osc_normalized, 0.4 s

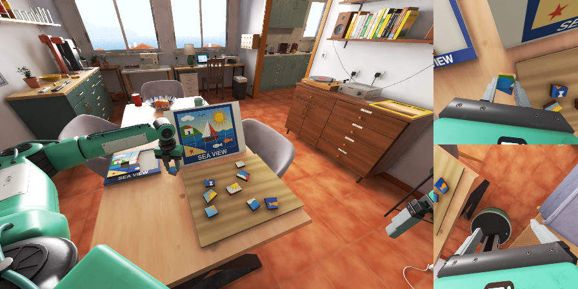R 424 -286 253, 0 0 -100, 0 -100 0, 110. L 522 436 75, 0 0 -100, 35 -94 0, 37. Base. Camera 134 37 578, 74 34 -58, 41 -91 0

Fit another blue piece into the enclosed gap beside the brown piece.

[0.000, 0.000, 0.000, 0.000, 0.000, 0.000, -1.00, -0.159, 0.709, -0.026, 0.000, 0.006, 0.348, 0.56, 0.000, 0.000, 0.000]
